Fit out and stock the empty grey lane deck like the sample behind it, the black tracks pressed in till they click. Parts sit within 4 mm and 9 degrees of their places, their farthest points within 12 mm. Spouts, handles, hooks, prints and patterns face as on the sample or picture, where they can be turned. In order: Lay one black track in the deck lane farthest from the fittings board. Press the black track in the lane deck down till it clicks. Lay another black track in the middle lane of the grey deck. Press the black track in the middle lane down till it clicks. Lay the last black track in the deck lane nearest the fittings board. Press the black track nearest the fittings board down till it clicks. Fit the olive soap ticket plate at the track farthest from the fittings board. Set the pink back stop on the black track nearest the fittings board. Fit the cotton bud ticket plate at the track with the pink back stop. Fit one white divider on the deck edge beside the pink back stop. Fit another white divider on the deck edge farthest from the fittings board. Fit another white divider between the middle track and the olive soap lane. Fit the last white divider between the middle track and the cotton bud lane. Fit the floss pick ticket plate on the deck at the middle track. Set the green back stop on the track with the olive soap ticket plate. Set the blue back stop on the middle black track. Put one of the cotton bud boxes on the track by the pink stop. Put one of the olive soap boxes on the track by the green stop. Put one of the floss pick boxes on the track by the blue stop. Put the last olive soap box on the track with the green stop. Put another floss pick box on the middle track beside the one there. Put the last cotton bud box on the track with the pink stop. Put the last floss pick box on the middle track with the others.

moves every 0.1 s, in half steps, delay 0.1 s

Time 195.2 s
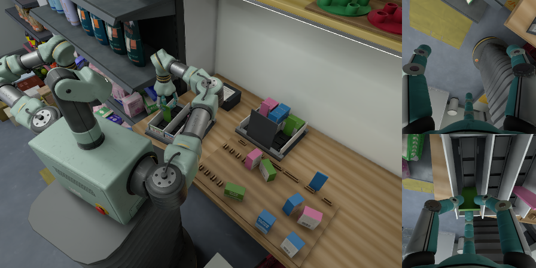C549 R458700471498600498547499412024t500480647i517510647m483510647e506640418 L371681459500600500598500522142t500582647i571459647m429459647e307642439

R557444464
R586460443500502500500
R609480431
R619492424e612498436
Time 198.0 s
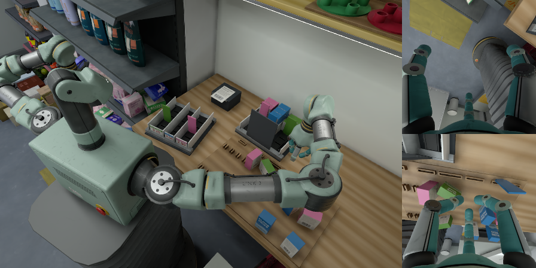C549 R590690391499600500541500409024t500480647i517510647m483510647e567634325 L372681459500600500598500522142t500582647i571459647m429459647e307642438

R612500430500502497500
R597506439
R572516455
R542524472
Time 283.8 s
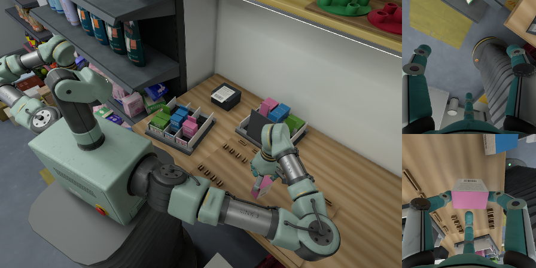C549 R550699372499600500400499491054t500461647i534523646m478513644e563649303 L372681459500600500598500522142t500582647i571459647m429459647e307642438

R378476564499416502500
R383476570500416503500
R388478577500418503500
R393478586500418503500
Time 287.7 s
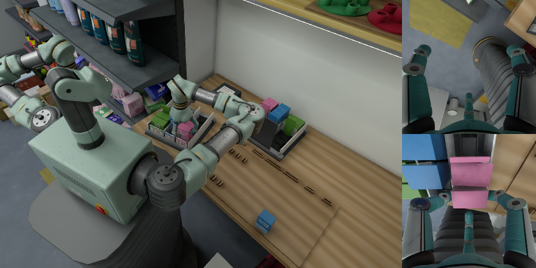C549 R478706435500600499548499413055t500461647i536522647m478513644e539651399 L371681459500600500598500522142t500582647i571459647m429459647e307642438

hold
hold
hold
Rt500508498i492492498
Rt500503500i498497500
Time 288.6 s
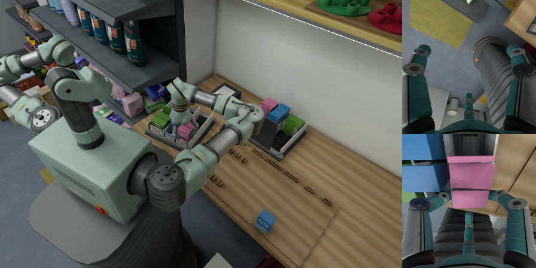C549 R478708435500600500549500413058t500459647i537523647m477513644e538653399 L371681459500600500598500522142t500582647i571459647m429459647e307642438

Rt500490500i509504500m484510502
Rt500493500i507503500m483509502
Ri503501499m486508501
Ri499499500
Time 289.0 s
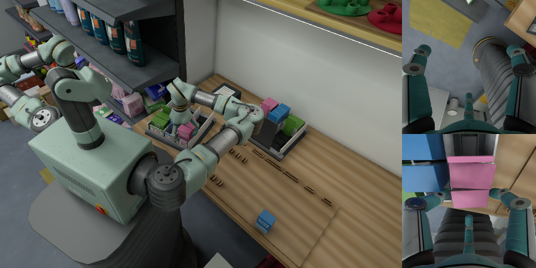C549 R478708435500600500549500413079t500451647i544526647m465521646e538653399 L371681459500600500598500522142t500582647i571459647m429459647e307642438

R501494496i498498500
R500482497m498501500
R501464496
R507438491
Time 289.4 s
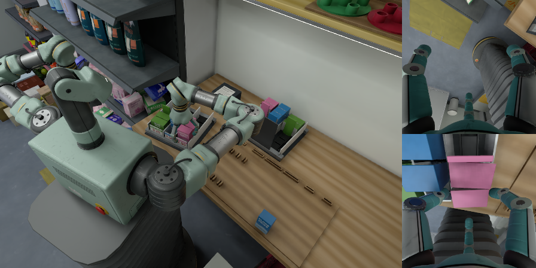C549 R478707435500600500549500413083t500450647i543525647m458524646e538652399 L371681459500600500598500522142t500582647i571459647m429459647e307642438

R521422481500502500500
R546428458
R572448432500504500500e561474433
R592472413498506499500
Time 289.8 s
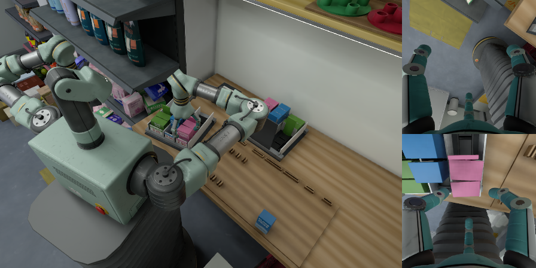C549 R481697432500600500548500412083t500450647i543525647m458525646e541645397 L371681459500600500598500522142t500582647i571459647m429459647e307642438

R602490404498508499500
R603498403498508499500
R601502402498506499500
R601502402498506499500
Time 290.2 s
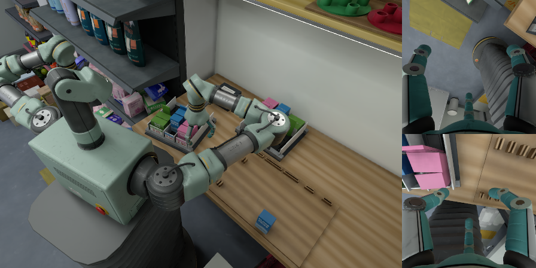C549 R497694418501600499545499411083t500450647i543525647m457525646e554643380 L371681459500600500598500522142t500582647i571459647m429459647e307642438

R601502402498506499500
R604502401498506499500
R602504400498506499500
R601504399498506499500
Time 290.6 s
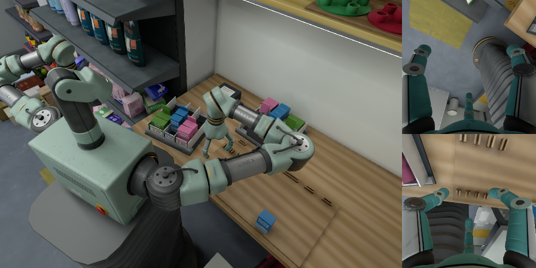C549 R514694402501600499541499409083t500450647i543525647m457525646e565643355 L371681459500600500598500522142t500582647i571459647m429459647e307642438

R595504397498508499500
R589502392498508499500
R582502387498508499500
R575502380500506497500
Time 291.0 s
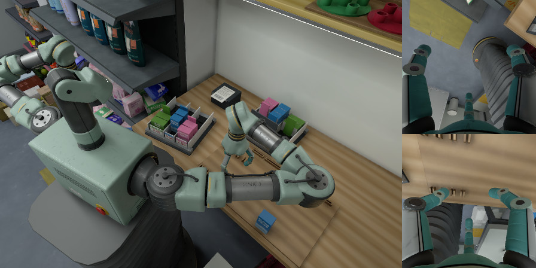C549 R530695385501600498538498407083t500450647i543525647m457525646e568643327 L371681459500600500598500522142t500582647i571459647m429459647e307642438

R566502376500506497500
R556502371500506497500
R549502368498506499500
R545502367498506499500
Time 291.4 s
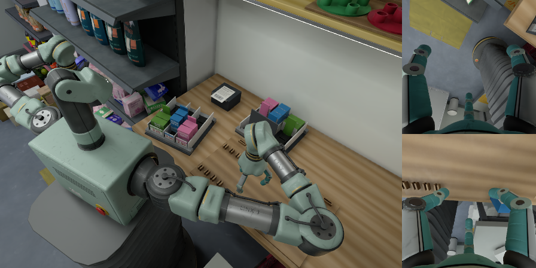C549 R542696365502600498534498406083t500450647i543525647m457525646e562644299 L372681459500600500598500522142t500582647i571459647m429459647e307642438

R541504371498506499500
R535510385498506499500
R529516406
R519524438498504499500
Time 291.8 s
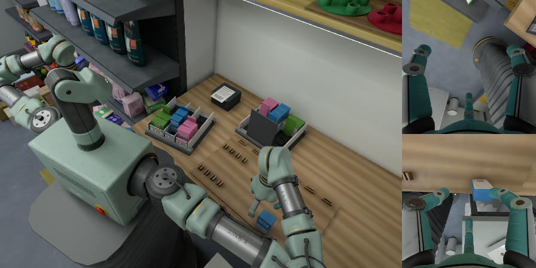C549 R549697344503600498531497405083t500450647i543525647m457525646e548645275 L372681459500600500598500522142t500582647i571459647m429459647e307642438

R509528466
R503522487e493506489
Re498506496
hold
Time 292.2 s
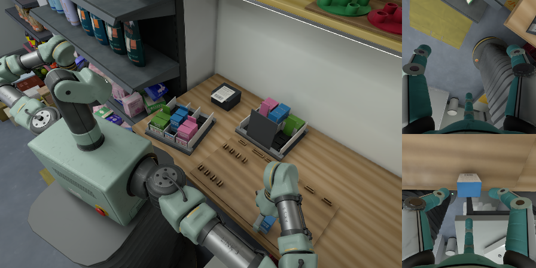C549 R552701336503600497529497404083t500450647i543525647m457525646e542645268 L372681459500600500598500522142t500582647i571459647m429459647e307642439

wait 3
R498498499
hold
R497498500
hold
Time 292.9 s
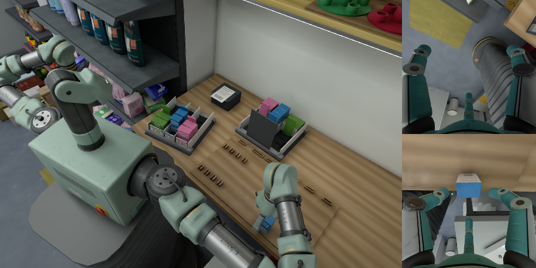C549 R552702336503600497529497404083t500450647i543525647m457525646e541646268 L372681459500600500598500522142t500582647i571459647m429459647e308642439

hold
R497498500
hold
hold
hold
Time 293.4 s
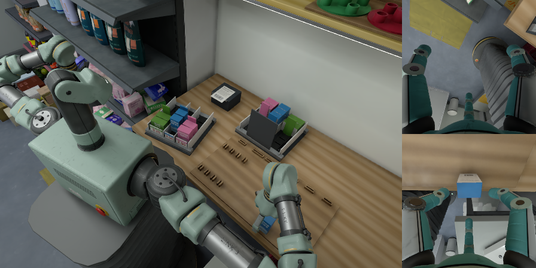C549 R552702336503600497529497404083t500450647i543525647m457525646e542646268 L372681459500600500598500522142t500582647i571459647m429459647e308642439

R501512498t500505500i496498500m504497501
R502524497
R502534497t500505500i496498500m504498501
R501532498t500503499i496498499m504498499
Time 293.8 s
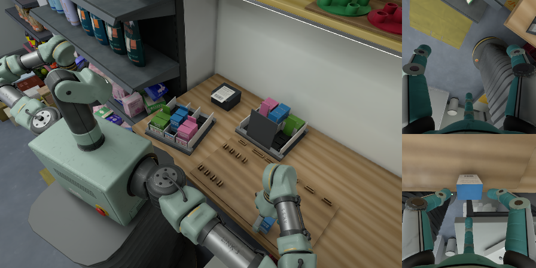C549 R552705336503600497529496405076t500454647i540523647m460522647e542646268 L372681459500600500598500522142t500582647i571459647m429459647e308642439

R500522497t500507498i491495498m509495498
Rt500501500i499499500m501500500
hold
R498498499m496502501
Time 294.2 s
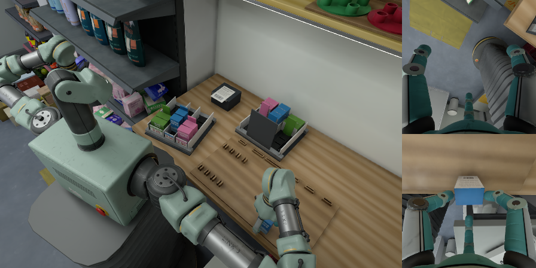C549 R552708336503600497529496404066t500458646i535520646m465520646e542646268 L372681459500600500598500522142t500582647i571459647m429459647e308642439

Rm498501500
hold
Rt500509500i493496500m508495500
Rt500512500i490494500m510494500
Rt500513500i490494500m511494500
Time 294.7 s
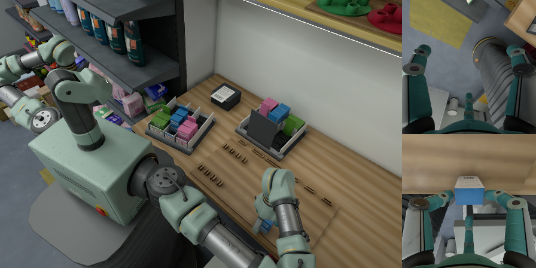C549 R552708336503600497529496404062t500461647i534520647m466519647e542646268 L372681459500600500598500522142t500582647i571459647m429459647e308642439

Rt500501500i499499500m507496500
Rt500503498i496496498m502499498
Rt500506497i491492496m504497497
Rt500510497i489491496m506496497
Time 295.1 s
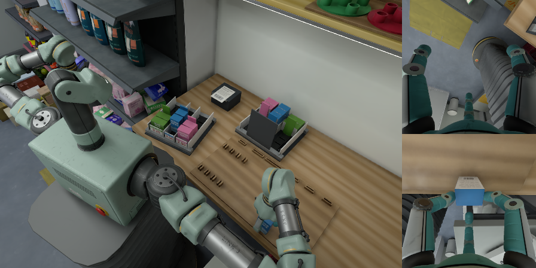C549 R552708336503600497529497404052t500465647i531519647m474515646e542646268 L372681459500600500598500522142t500582647i571459647m429459647e308642439

hold
R500488500t500510498i491490497m505498499
R499472502i491489497
R491460521
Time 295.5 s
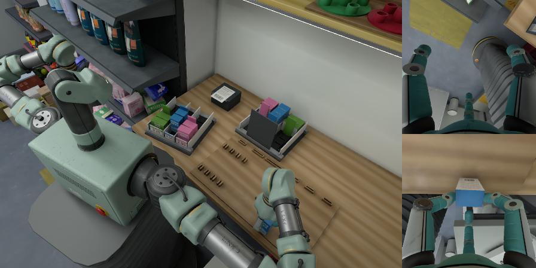C549 R552708336503600497529497404045t500466646i529520646m480511644e542646268 L372681459500600500598500522142t500582647i571459647m429459647e308642439

R480458551498498499500
R467462586498496499500
R459466613500494500500i492488497
R452466625500494500500
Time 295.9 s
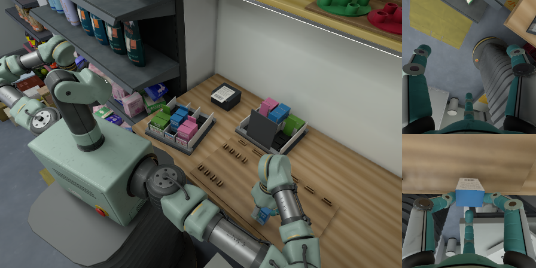C549 R549701345504600497531496405044t500466647i529520646m482511643e548645275 L371681459500600500598500522142t500582647i571459647m429459647e308642439

R445466630500494500500
R439466628500494500500e571484671
R432466625500494500500e557476676
R424464621502494501500i492487497
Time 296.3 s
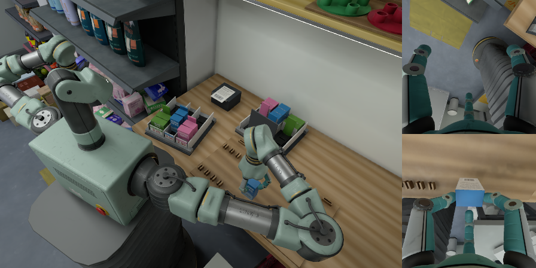C549 R540696367504600497534496406044t500466647i529520646m482511643e562645300 L372681459500600500598500522142t500582647i571459647m429459647e307642439

R416466615500494500500
R409464609502494501500
R401464602500492500500
R396464599502492501500
